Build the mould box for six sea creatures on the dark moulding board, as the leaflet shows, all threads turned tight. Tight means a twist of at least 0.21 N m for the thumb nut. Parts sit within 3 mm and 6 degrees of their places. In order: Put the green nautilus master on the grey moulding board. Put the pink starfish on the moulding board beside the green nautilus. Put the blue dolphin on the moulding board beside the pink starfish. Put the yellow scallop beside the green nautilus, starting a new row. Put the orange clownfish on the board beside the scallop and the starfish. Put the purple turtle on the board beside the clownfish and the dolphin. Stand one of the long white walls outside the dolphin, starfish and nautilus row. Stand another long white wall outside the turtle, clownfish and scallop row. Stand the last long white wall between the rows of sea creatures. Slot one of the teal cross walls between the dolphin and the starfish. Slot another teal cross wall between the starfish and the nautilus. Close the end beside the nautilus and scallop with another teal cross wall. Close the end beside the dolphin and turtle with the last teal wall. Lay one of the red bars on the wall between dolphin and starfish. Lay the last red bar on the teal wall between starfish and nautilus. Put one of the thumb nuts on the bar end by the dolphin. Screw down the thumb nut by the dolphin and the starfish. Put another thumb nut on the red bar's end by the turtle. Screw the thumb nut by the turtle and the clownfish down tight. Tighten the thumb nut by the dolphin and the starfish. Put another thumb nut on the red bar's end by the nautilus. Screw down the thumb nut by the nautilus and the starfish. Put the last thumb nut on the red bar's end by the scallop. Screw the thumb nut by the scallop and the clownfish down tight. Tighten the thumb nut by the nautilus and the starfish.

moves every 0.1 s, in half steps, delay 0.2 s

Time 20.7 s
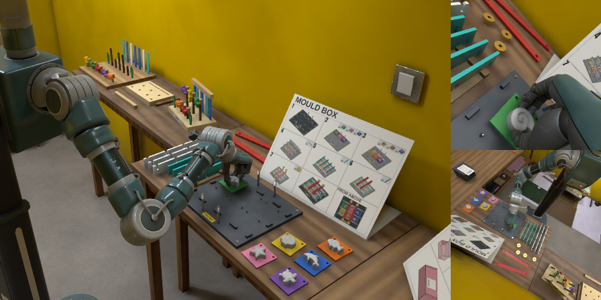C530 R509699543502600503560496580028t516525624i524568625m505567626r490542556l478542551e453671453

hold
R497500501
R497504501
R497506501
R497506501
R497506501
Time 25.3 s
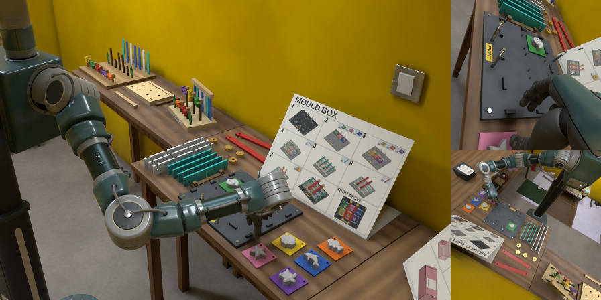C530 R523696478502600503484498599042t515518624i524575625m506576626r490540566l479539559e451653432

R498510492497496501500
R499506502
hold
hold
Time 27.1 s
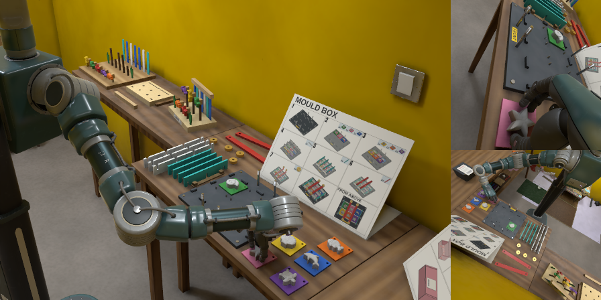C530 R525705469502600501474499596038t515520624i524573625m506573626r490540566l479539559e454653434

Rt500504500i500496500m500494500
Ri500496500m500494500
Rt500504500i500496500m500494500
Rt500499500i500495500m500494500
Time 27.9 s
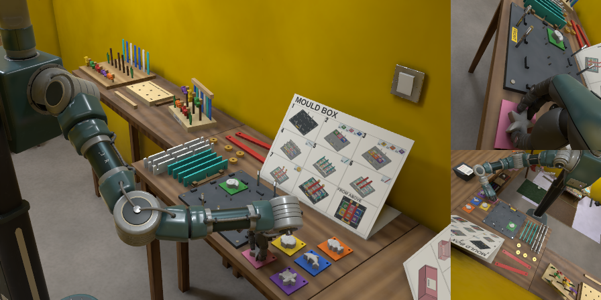C530 R525705470502600501474499596024t515523625i524564626m506560626r490540566l479539559e454652434

Ri499493499m500494499
Ri499492499m500494499
R497500501i499492499m500494499
Ri499492499
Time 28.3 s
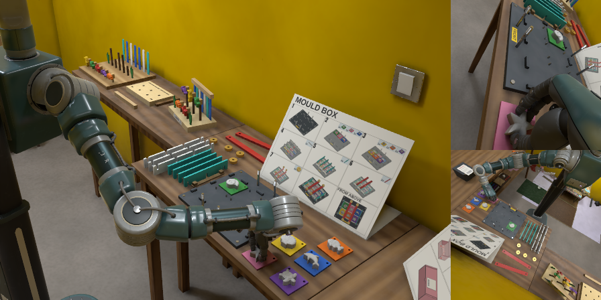C530 R525705470502600501474499596022t515520625i524559626m506556626r490540566l479539559e454652434

Rt500508499i499496498m500497498
Rt501516497i498494497m500495496r500500498l500501499
Rt501522495i498492496m500492495r500500497l500500497
Rt501523495i498490496l501500497
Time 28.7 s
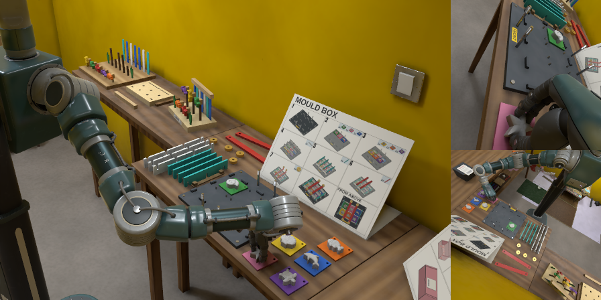C530 R525705469502600501474499596021t515519625i524556626m506553626r490540566l479539559e454652434

Rr500500497l501500497
Rm499491495r500500497
Rl500500498
Rm499490495r500500497l500500498
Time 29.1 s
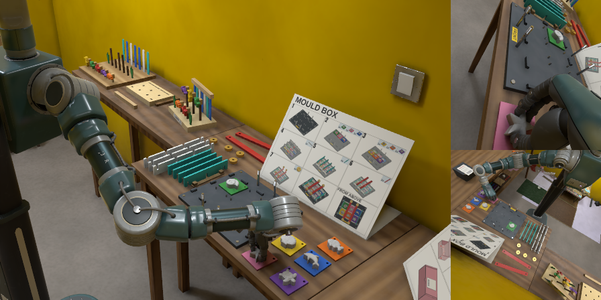C530 R525705469502600501474499596019t515521625i525556626m507554626r490540562l479539556e454653434

hold
R497494501t501521495r500501497l500501498
R498476503
R496456512
R496450551498498499500r500501499l500501499
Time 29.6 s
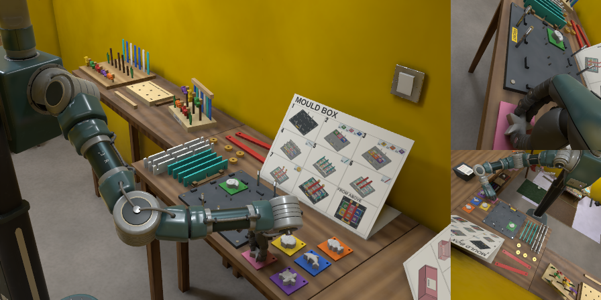C530 R524705469502600501474499596019t516521625i525556626m507554626r490540558l479540553e454652433

R491460594e522490510
R491476625500496500500
R488488636500496500500t502521495r500501499l500501499
R489496638500496500500
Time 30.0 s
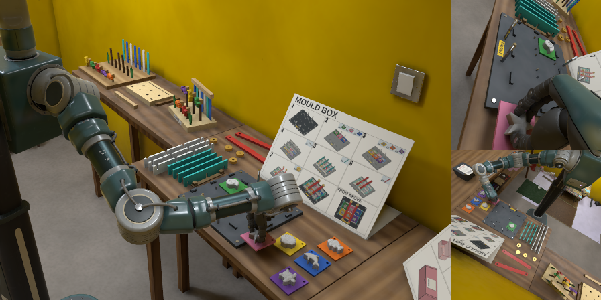C530 R523696482502600501472500596019t516521625i525556626m507554626r490541557l478541552e455651434

R487498637500496500500
R487498637503496499500
R487500635503496499500
R489504617503496499500e542504559
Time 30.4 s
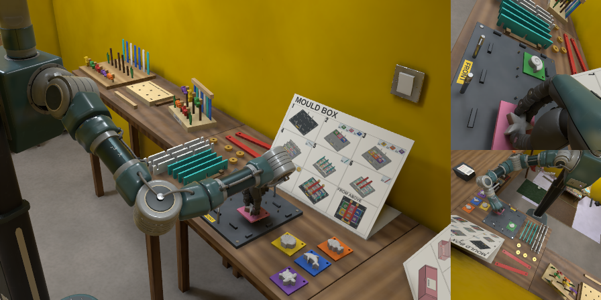C530 R522696509501600500469500595019t516521625i525556626m507554626r490542556l478542551e463651441

R492510589501496498500
R495512550
R495512521
hold
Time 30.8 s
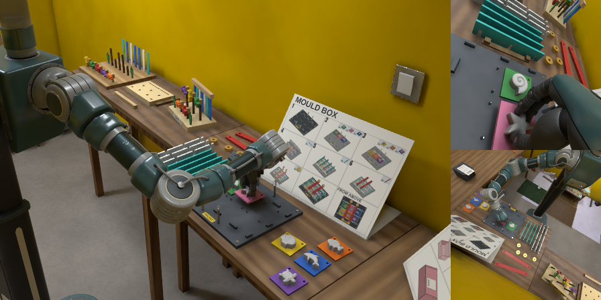C530 R520697530501600500467500594019t516521625i525557626m507554626r490542556l478542551e471651451

R498502499
hold
hold
hold
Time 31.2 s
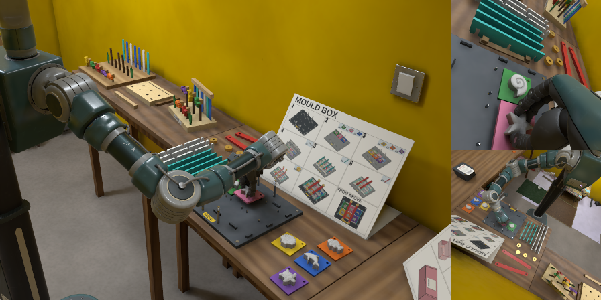C530 R520699531501600501467500594019t516521625i525557626m507554626r490542556l478542551e471653453

R496502499501498498500
R496508499502498497500
R496510499502498497500
R497508498
R498504499
R497504501
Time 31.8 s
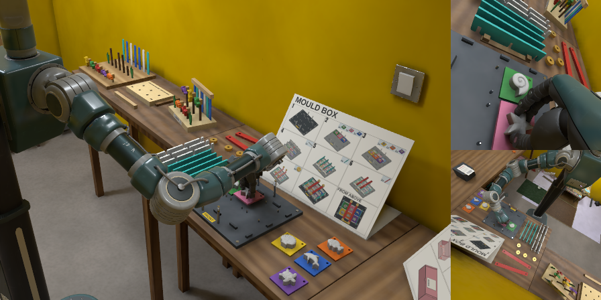C530 R520700531503600502466499594019t516521625i525557626m507554626r490542556l478542551e471654453

R498504503
R498504503
R498502503
R497504501
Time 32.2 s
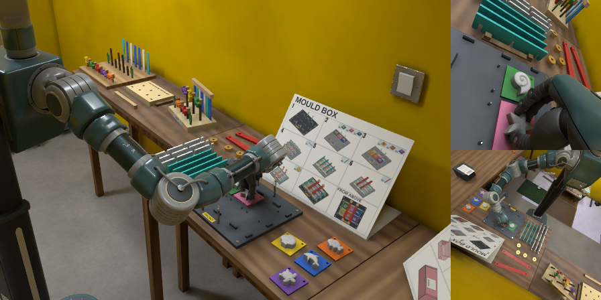C530 R520701531503600502466499594019t517521625i525556626m507554626r490542556l478542551e470654453

hold
hold
hold
Rt500511498i498495498m499495497
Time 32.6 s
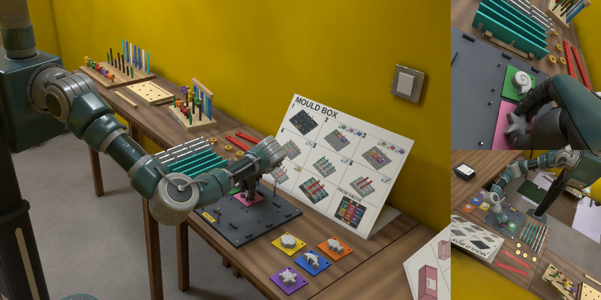C530 R520702531503600502466499594019t517521625i525556626m507554626r490542556l478542551e470654454

Rt500499500i500499500m500499500
Ri500501500m500501500
Rt500499500i500502500m500502500
Rt500499500i500503500m500503500
Rt500498500i500503500m500504500
Rt499494499i501513499m500514499r500500503l501498502
Rt498490499i499518498m500519498r500499504l500499502
Rt498494500i498518499m499518500r500497505l501498506
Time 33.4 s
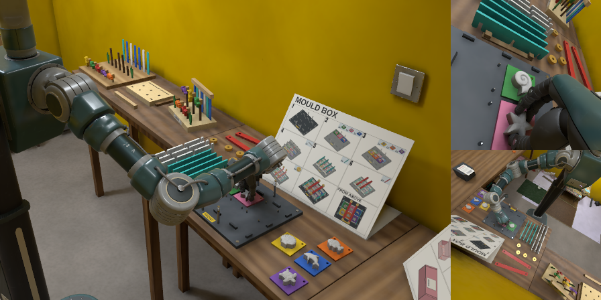C530 R520702531503600502466499594025t517518625i526560626m507557626r490542556l478542551e470655454

Rt499500500i498507500m499509501r500499506l500500504
Rt499504500l500499502
Rt500505500i499497501r500501503l500500502
Rt500505500r500500502
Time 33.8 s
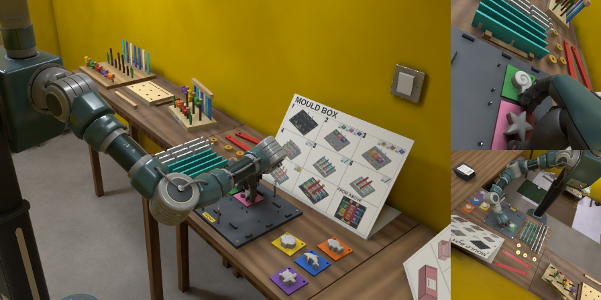C530 R520702531503600502466499594052t515511624i524578625m506576625r490540562l479540556e470655454

hold
Rl500500502
hold
hold
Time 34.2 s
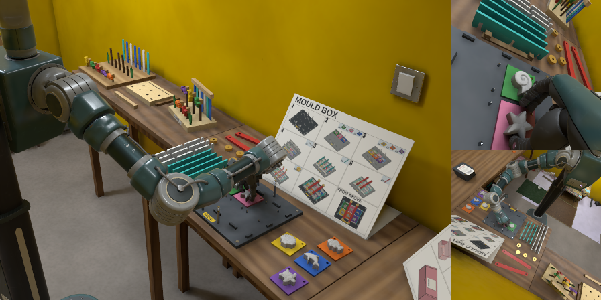C530 R520702531503600502466499594044t515517624i523575626m506576625r490540566l478540559e470655454

R498476499t500499500i500502500m500501500l501499501
R503456492500502500500
R522450462500514500500
R539464427500526500500
R554480401500534500500
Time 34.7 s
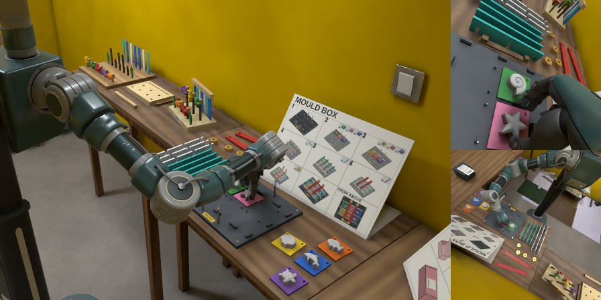C530 R521697530503600502467499594046t515516624i523577626m506577625r490540566l479539560e471653453

R557494393500538500500
R559502390499540502500
R561504391499538502500
R560504393499538502500
